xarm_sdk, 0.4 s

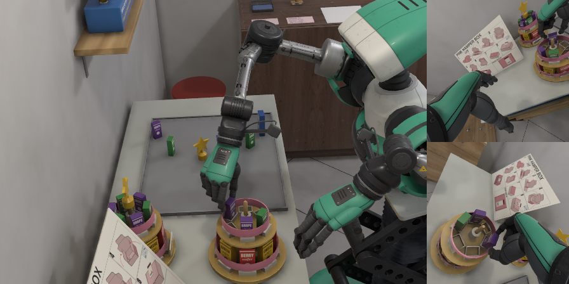R 509 118 161, -2 -1 -100, 58 81 -2, 21, tips 16 22 124, 16 71 125, 6 44 74, -10 40 66, -22 39 60. L 351 382 260, 0 0 -100, -100 0 0, 96, tips 15 12 123, 21 -106 124, 4 -106 125, -13 -107 122, -28 -104 102. Base. Camera 632 1090 1009, -8 -82 -57, -99 14 -6
right.set_servo_cartesian([509.2, 118.3, 160.7, -178.9, -0.3, 144.2])
right.set_gripper_position(183)
right.move_thumb(15.7, 21.8, 124.4)
right.move_index(15.7, 71.3, 125.4)
right.move_middle(6.2, 43.6, 74.5)
right.move_ring(-9.7, 40.3, 66.4)
right.move_little(-21.6, 39.1, 59.7)
left.set_servo_cartesian([351.4, 382.3, 260.0, 179.7, 0.2, -90.0])
left.set_gripper_position(850)
left.move_thumb(15.1, 12.0, 123.1)
left.move_index(21.1, -105.7, 124.2)
left.move_middle(4.0, -106.2, 125.3)
left.move_ring(-12.5, -106.9, 121.5)
left.move_little(-28.1, -104.4, 102.2)
base.move(0.0, 0.0, 0.0)

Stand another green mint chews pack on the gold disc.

right.set_servo_cartesian([505.0, 104.7, 196.7, -178.8, 1.1, 146.8])
right.set_gripper_position(180)
right.move_thumb(15.5, 21.9, 124.4)
right.move_index(14.7, 71.3, 125.4)
right.move_middle(6.3, 43.7, 73.9)
right.move_ring(-9.7, 40.3, 66.5)
right.move_little(-21.4, 39.1, 59.7)
left.set_servo_cartesian([351.3, 382.1, 260.1, 179.7, 0.2, -90.0])
base.move(0.1, 0.1, 0.0)
